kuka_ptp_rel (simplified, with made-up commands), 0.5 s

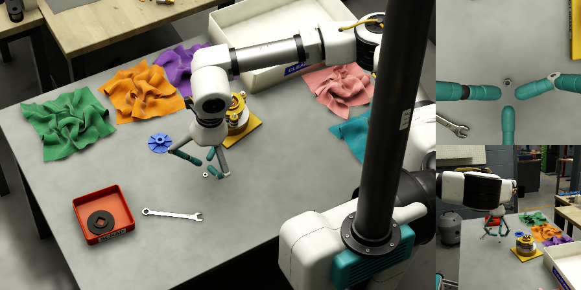R joints 94 23 -99 93 -98 79 5, 524 16 27, 0 -1 -100, -39 -92 1, 18, tips 0 -16 167, 13 7 167, -13 8 167. Torso joints 195. Base. Camera -283 482 1468, 49 -30 -82, -45 -89 6

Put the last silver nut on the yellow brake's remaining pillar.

PTP_REL {A1 -0.78, A2 -0.35, A3 -0.67, A4 -0.63, A5 -0.71, A6 -0.94, A7 -2.78}
GRIP(18.0)
